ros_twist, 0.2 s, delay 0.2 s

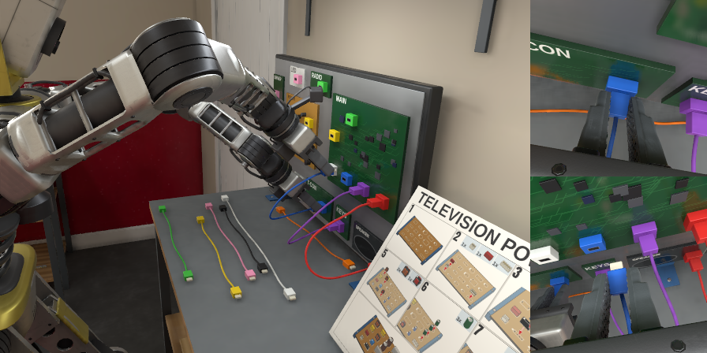R 596 -127 244, 71 -1 -71, -1 -100 1, 17. L 643 1 101, 71 -1 -71, 0 -100 1, 17. Base. Camera 192 -853 524, 33 88 -35, 94 -35 1

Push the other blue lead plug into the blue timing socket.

right_twist: {linear: {x: 0.000, y: 0.000, z: 0.000}, angular: {x: 0.00, y: 0.00, z: 0.00}}
right_gripper: {position: 0.000}
left_twist: {linear: {x: 0.000, y: 0.000, z: 0.000}, angular: {x: 0.00, y: 0.02, z: -0.02}}
left_gripper: {position: 0.030}
cmd_vel: {linear: {x: 0.000, y: 0.000}, angular: {z: 0.00}}
